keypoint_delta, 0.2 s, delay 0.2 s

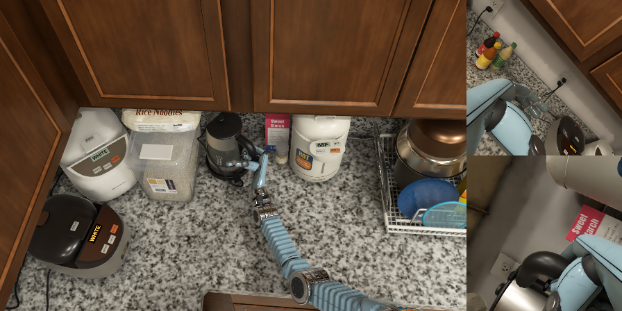R -53 1202 857, -86 -29 42, 48 -20 85, 31, tips 12 16 124, 22 64 70, 6 62 70, -10 58 63, -21 57 57. L -198 925 70, -4 11 99, 93 -35 7, 108, tips 16 -23 126, 25 -155 127, 7 -155 127, -11 -156 122, -28 -156 103. Camera 1377, -5 83 56, 100 6 0

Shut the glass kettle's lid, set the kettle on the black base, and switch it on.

R500501500498497494502495501t500500500i498500499m500501502r500501502l502502500 L500500499500500500500500500
